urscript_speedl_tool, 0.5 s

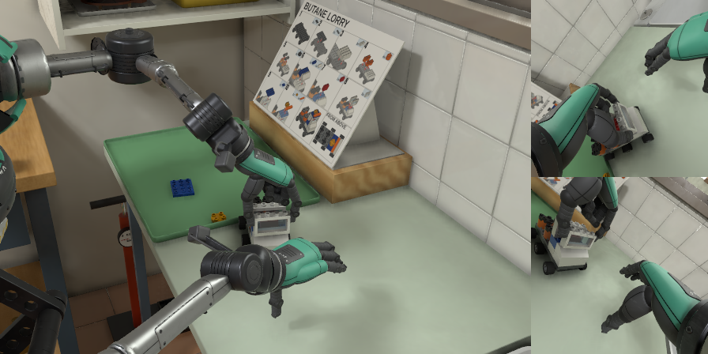R 64 610 726, 21 92 32, 68 -38 63, 96, tips 15 -12 123, 21 106 124, 4 106 125, -13 107 122, -28 104 102. L 17 566 854, 0 100 3, -99 0 -14, 38, tips 16 -12 124, 13 -83 125, 7 -45 63, -10 -43 56, -22 -42 51. Base. Camera 674, 1 49 87, 100 -1 0

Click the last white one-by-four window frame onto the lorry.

speedl(in_tool([0.000, 0.000, 0.000, 0.00, 0.00, 0.00]), a=5) # right
rq_move(0) # right
set_thumb([0.000, 0.000, 0.000]) # right
set_index([0.000, 0.000, 0.000]) # right
set_middle([0.000, 0.000, 0.000]) # right
set_ring([0.000, 0.000, 0.000]) # right
set_little([0.000, 0.000, 0.000]) # right
speedl(in_tool([-0.009, 0.001, 0.004, -0.01, 0.00, 0.11]), a=5) # left
rq_move(195) # left
set_thumb([-0.003, 0.002, 0.000]) # left
set_index([0.000, 0.000, 0.000]) # left
set_middle([0.000, 0.000, 0.000]) # left
set_ring([0.000, 0.000, 0.000]) # left
set_little([0.000, 0.000, 0.000]) # left
set_base([0.000, 0.000, 0.000])
